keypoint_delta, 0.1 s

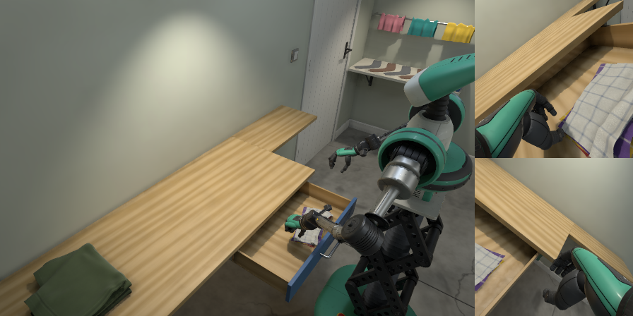R 514 1002 1410, -17 98 -2, -86 -14 49, 37, tips 15 21 124, 21 73 126, 4 73 125, -12 73 122, -27 75 109. L 274 1129 1093, 6 99 11, 65 5 -76, 16, tips 15 -25 124, 15 -68 125, 6 -44 75, -9 -40 66, -21 -39 60. Base. Camera 1924, 1 56 83, 100 -1 0

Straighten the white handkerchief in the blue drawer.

R500500500496499502504501498t500500500i500501500m500500501r499500500l499500500 L497511502510499492504502499t500500500i500499500m500500500r500500500l500500500 B500500500
